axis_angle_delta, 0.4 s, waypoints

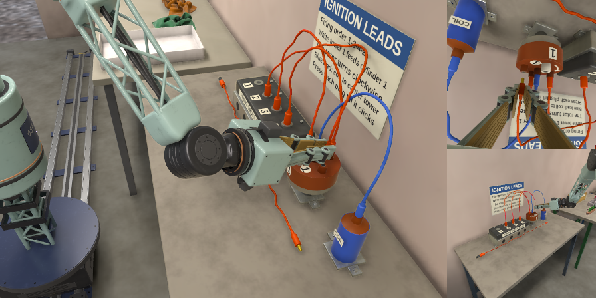R 918 -595 199, 91 23 -35, -25 97 0, 14. Camera 539 -1132 712, 20 74 -64, 97 -26 0

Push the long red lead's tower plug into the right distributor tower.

position: 0.0 0.0 -1.3; gripper: 0.0
